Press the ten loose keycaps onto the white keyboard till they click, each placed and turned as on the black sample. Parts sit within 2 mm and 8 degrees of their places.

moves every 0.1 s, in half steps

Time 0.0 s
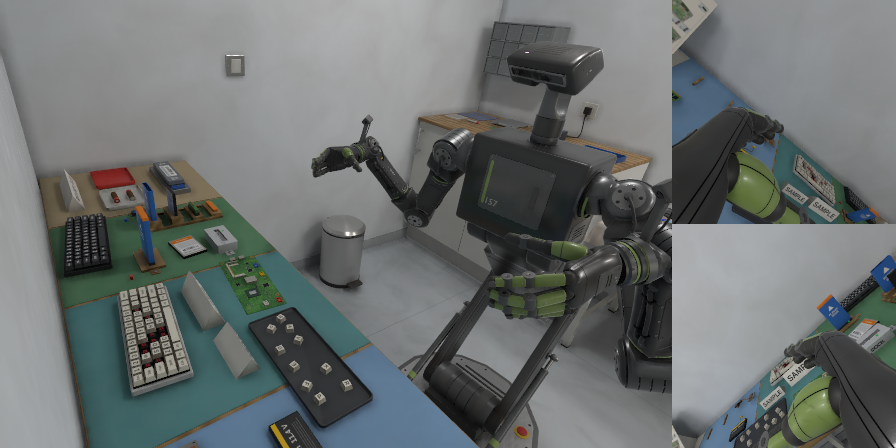C528 R509593519503509400400494497096t515488623i521606624m504606625r487607622l472604602e585646566 L565570368415517550548486587096t515512623i521394624m504394625r487393622l472396602e650627381

R500498500
Rm500498500
Ri498500500m500481499r500489501l500498501 L502498499
Ri496500500m500456485r500458494l502476507
Ri495500500m502445462r502437467l506446496
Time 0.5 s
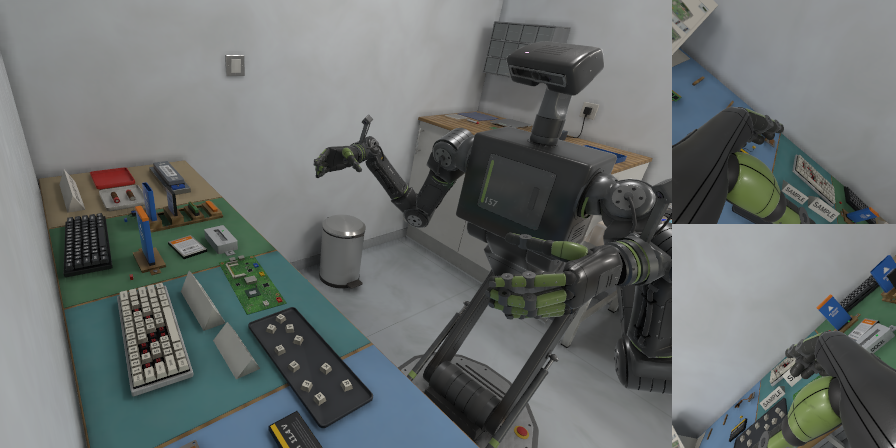C528 R509593519503509400400494497086t515488623i518605624m504572617r487577620l473589608e585646566 L565570368415518550548486587096t515512623i521394624m504394625r487393622l472396602e650627381

Rm502459456r503450447l507439468
Ri498500500m502483469r502477457l505462455
Rl501489465
Rm500499494l500500486
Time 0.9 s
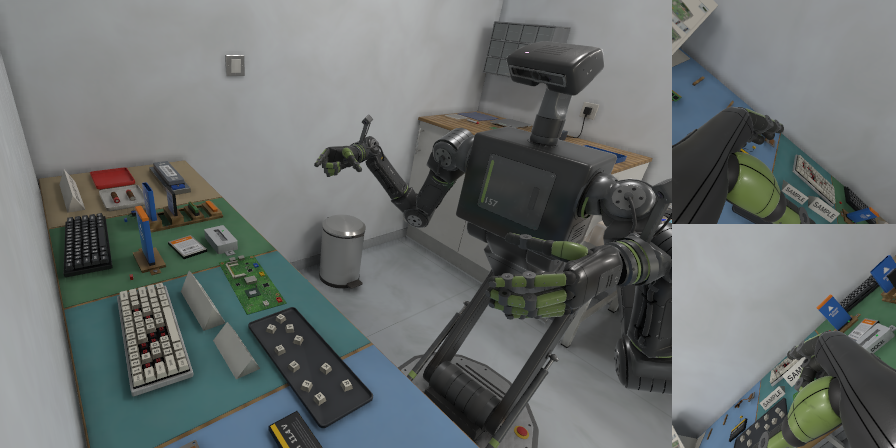C528 R509593519503509400400494497072t515488623i516605624m506544578r490539571l478538564e585646566 L565570368415518550548486587096t515512623i521394624m504394625r487393622l472396602e650627381

Rt500501500i500499500m500500496r500501495l500501493
R502498499t500512501i500489501m500500497
R502496499t500514501i500488501
Rt500515501i500485501
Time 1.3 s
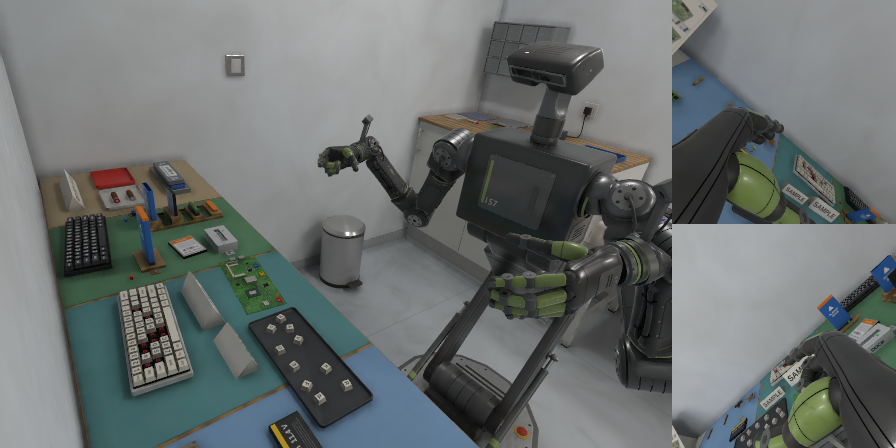C528 R509593519503509400400494497054t515500624i516594625m506544575r490540566l478539559e585646566 L565570368415518550548486587096t515512623i521394624m504394625r487393622l472396602e650627381

Rt500513500i500486500
Rt500513500i500487500
Rt500513500i500488500
Rt500512500i500488500
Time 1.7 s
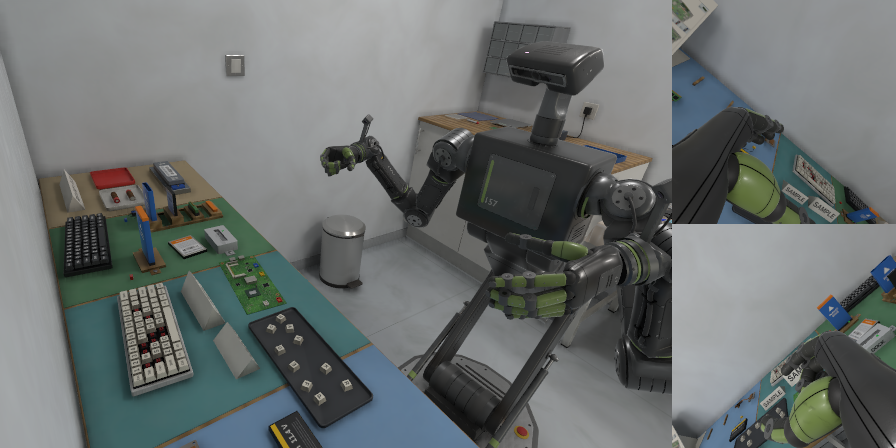C528 R509593519503509400400494497030t515515624i516577625m506544575r490540566l478539559e585646566 L565570368415518550548486587096t515512623i521394624m504394625r487393622l472396602e650627381

Rt500510500i500490500
Rt500507500i500495500
Rt500502500i499497500
R502496499t500499500i499499500
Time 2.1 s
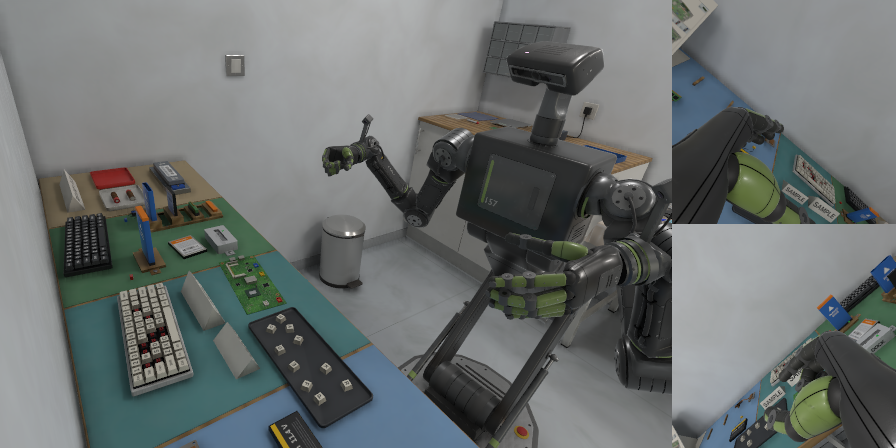C528 R509593519503509400400494497019t515523624i515570625m506544575r490540566l478539559e585646566 L565570368415518550548486587096t515512623i521394624m504394625r487393622l472396602e650627381

Rt501507498i501491498m500500498r500500499l501500499
Rt500501500i500498500m500500499r500499500l501500500
Rt501508499i501493499m500500499r500500499l500500499
Rt499498501i499504501m500500501r500500501l500500501 L500498500
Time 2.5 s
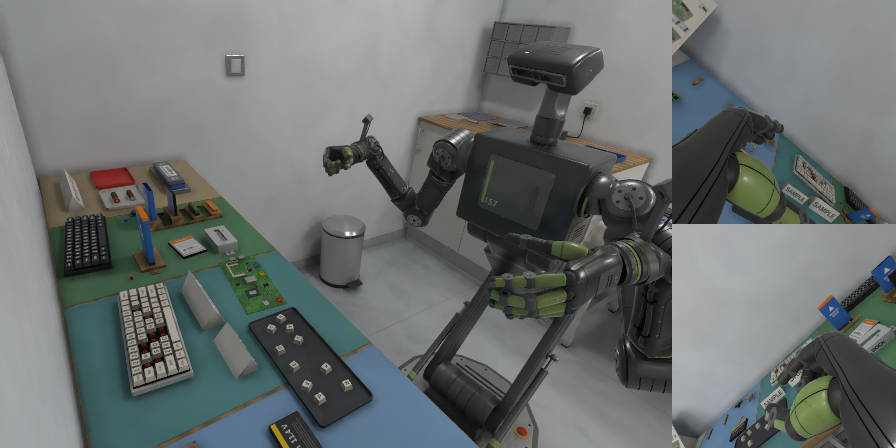C528 R509593519503509400400494497011t516528624i516564625m506544573r490540566l479539559e585646566 L565570368415518550548486587096t515512623i521394624m504394625r487393622l472396602e650627381

R501488502e500490500 L500488500e500490500
R501474502e500474500 L500474500e500474500
R500458500e498462501 L502460499e500462500
R502448499t500499500r500500499e494454505 L502450499e498452497
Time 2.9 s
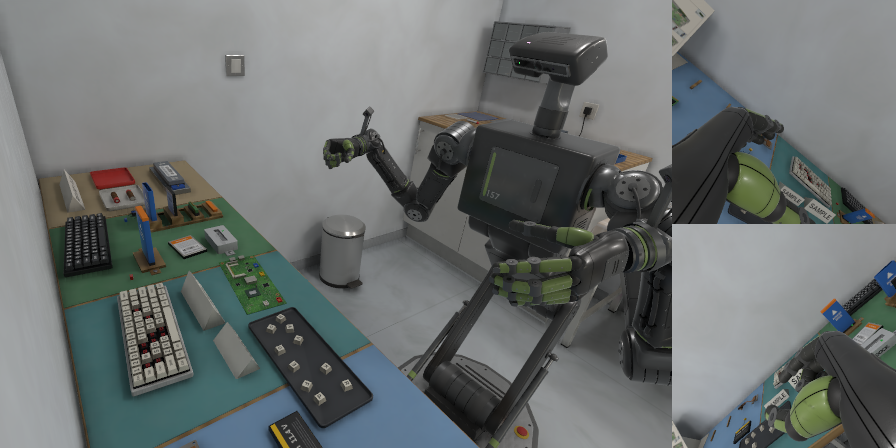C528 R509586519503509400400494497017t515525625i515569625m506544574r490540567l479539560e584641567 L565563368415518550548487587096t515512623i521394624m504394625r487393622l472396602e650622381

R502448499e494454505 L502448499e498452494
R500456500e498458501 L501456502e499458498
R500462500e502462499 L501460502e501462502
R502460499e503462498 L502460499e501462502
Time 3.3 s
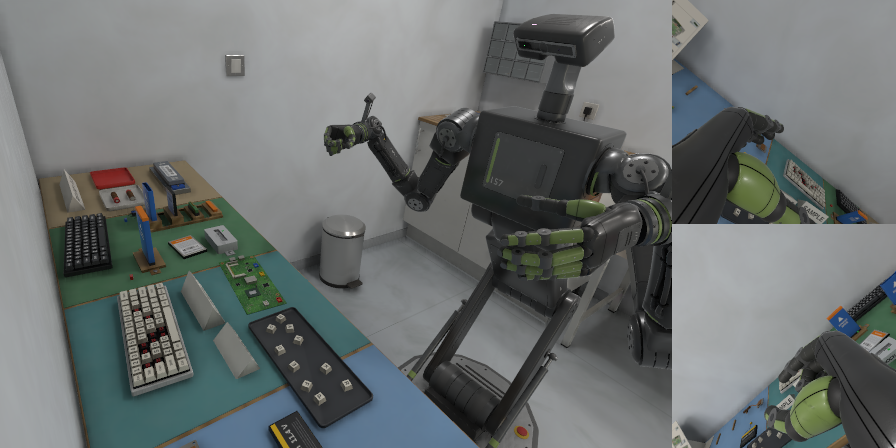C528 R509576519503509400400494497017t515524624i515569625m506544574r490540566l479539560e584632567 L565553368415518550548486587096t515512623i521394624m504394625r487393622l472396602e650612380

R503460500e503460498 L502460499e501460502
R503468500e508464494 L500468500e502466506
R500484500e508476494 L501482502e503482508
R500494500
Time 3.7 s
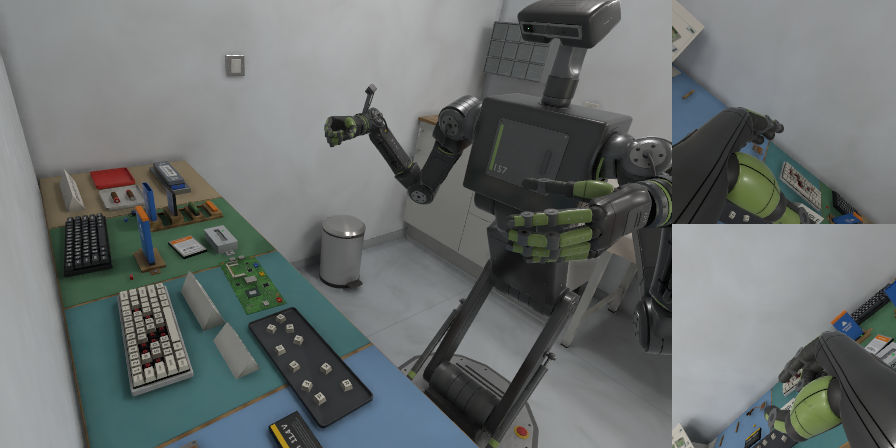C528 R509571519503509400400494497017t515524624i515569625m506544574r490540566l479539560e585624566 L565548368415518550548486587096t515512623i521394624m504394625r487393622l472396602e650605381

hold
hold
hold
hold
B504499503
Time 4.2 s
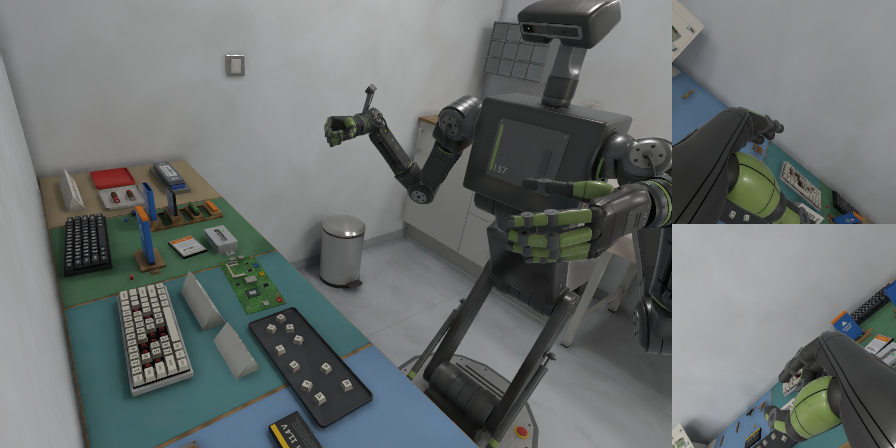C528 R509571519503509400400494497017t515524624i515569625m506544574r490540566l479539560e585624566 L565548368415518550548486587096t515512623i521394624m504394625r487393622l472396602e650606381

B514496511
B526493521
B537490530
B546489536
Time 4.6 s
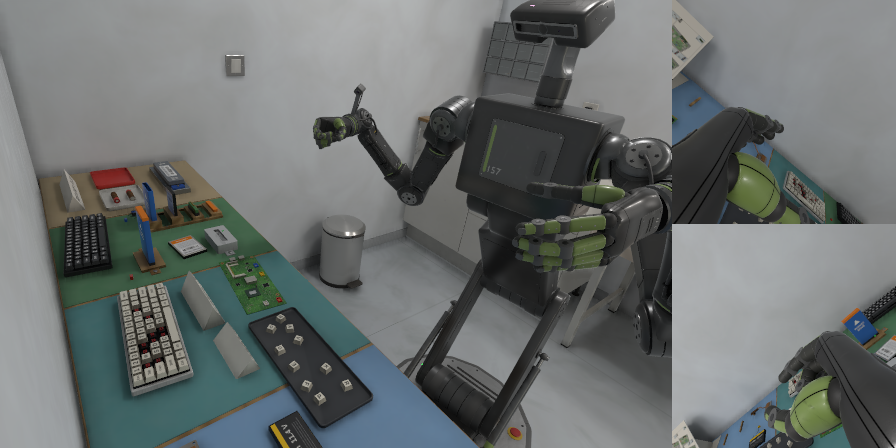C528 R499570507509509401401494491017t515524624i515569625m506544574r490540566l479539560e571624559 L564547361412517544543487589096t515512623i521394624m504394625r487393622l472396602e647605378

B552487541
B555487544
B556487544
B554487543
